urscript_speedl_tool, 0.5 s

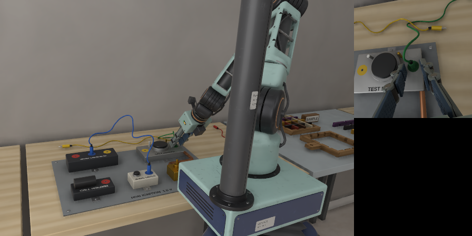R 31 470 1126, -36 78 52, 81 -1 59, 32. Base. Camera 524, 2 31 95, 100 -6 0

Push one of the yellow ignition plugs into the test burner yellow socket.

speedl(in_tool([0.024, 0.003, -0.062, 0.06, -0.13, -0.01]), a=5)
rq_move(197)
set_base([0.000, 0.000, 0.000])
